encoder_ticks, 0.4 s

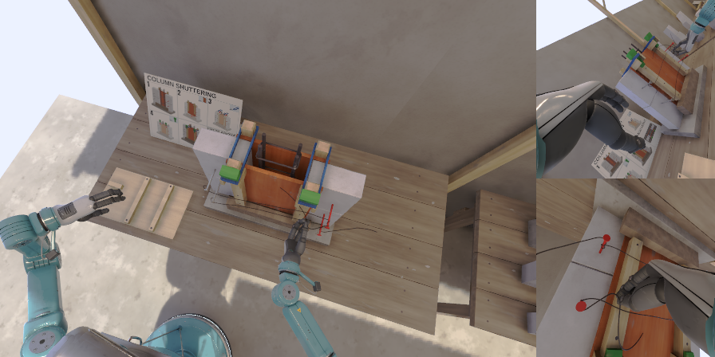R joints 109 73 -87 122 18 -46 -80, 685 -340 294, 91 -16 38, 42 35 -84, 0, tips 15 45 124, 21 52 125, 4 49 124. L joints 76 45 0 122 78 -87 2, 556 236 363, 50 -28 -82, -57 61 -56, 66, tips 15 -6 125, 21 -87 126, 4 -87 126. Torso joints 96. Base. Camera 459 -261 1203, 35 8 -93, 29 -96 2
3289,2883,1053,3438,2248,1530,1141,0,15,45,124,21,52,125,4,49,124,2911,2555,2048,3438,2932,1060,2072,66,15,-6,125,21,-87,126,4,-87,126,96,0,0,2048

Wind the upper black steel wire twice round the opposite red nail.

3307,2879,1055,3436,2306,1527,1115,0,17,58,118,20,43,121,5,46,122,2911,2555,2048,3438,2932,1060,2072,66,15,-5,125,21,-87,126,5,-87,126,96,0,0,2048
